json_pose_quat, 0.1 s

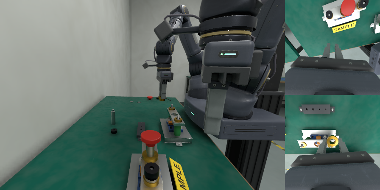R 327 39 155, 0 0 -100, 9 -100 0, 38. L 302 486 217, 0 0 -100, -35 -94 0, 15. Base. Camera 413 696 314, 2 -97 -23, -100 -2 1
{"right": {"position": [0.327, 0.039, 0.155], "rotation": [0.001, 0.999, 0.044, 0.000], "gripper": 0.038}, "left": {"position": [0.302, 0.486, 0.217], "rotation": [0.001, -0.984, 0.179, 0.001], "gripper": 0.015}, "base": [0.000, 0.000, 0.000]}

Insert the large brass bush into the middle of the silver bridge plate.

{"right": {"position": [0.298, 0.083, 0.153], "rotation": [-0.001, 0.999, 0.044, 0.000], "gripper": 0.028}}
